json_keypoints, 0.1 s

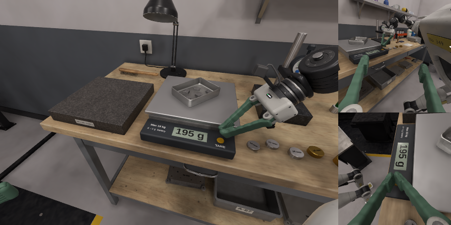R 421 -334 96, 34 60 -72, 87 -49 -1, 0. L 368 121 178, -9 -99 -7, -99 9 -6, 124. Camera 233 -42 407, 68 -39 -62, -49 -87 0
{"right": {"points": [380.5, -406.2, 183.0, 412.4, -328.7, 96.5, 429.8, -338.6, 96.4]}, "left": {"points": [378.7, 240.6, 185.9, 296.3, 128.2, 173.3, 439.4, 114.6, 181.8]}}

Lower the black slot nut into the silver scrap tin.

{"right": {"points": [364.4, -428.1, 201.8, 405.0, -349.7, 120.0, 421.3, -361.3, 119.4]}, "left": {"points": [377.9, 240.5, 186.2, 295.6, 128.1, 173.5, 438.7, 114.5, 182.1]}}
